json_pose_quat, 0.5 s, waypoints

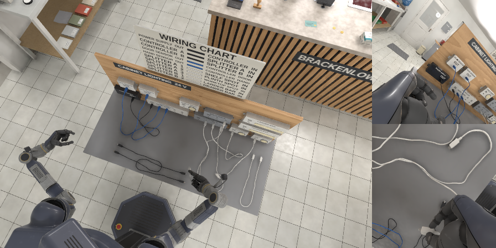R 451 -238 158, 32 93 -20, 10 -25 -96, 0, tips 15 36 123, 16 57 125, 6 45 63, -10 43 56, -22 42 51. L 401 446 180, 34 -93 -14, -94 -34 0, 19, tips 15 -23 124, 15 -71 125, 7 -43 74, -10 -40 66, -22 -39 59. Base. Camera 312 -255 1402, 30 10 -95, 34 -94 0
{"right": {"position": [0.451, -0.238, 0.158], "rotation": [0.611, -0.773, 0.060, -0.159], "gripper": 0.000, "thumb": [0.015, 0.036, 0.123], "index": [0.016, 0.057, 0.125], "middle": [0.006, 0.045, 0.063], "ring": [-0.010, 0.043, 0.056], "little": [-0.022, 0.042, 0.051]}, "left": {"position": [0.401, 0.446, 0.180], "rotation": [0.375, 0.618, -0.432, 0.539], "gripper": 0.019, "thumb": [0.015, -0.023, 0.124], "index": [0.015, -0.071, 0.125], "middle": [0.007, -0.043, 0.074], "ring": [-0.010, -0.040, 0.066], "little": [-0.022, -0.039, 0.059]}, "base": [0.000, 0.000, 0.000]}

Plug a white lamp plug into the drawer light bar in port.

{"right": {"position": [0.449, -0.310, 0.177], "rotation": [0.664, -0.666, 0.241, -0.241], "thumb": [0.018, 0.060, 0.113], "index": [0.021, 0.033, 0.114], "little": [-0.022, 0.041, 0.051]}, "left": {"position": [0.400, 0.446, 0.180], "rotation": [0.376, 0.618, -0.432, 0.539], "little": [-0.022, -0.039, 0.058]}, "base": [0.002, -0.001, 0.000]}
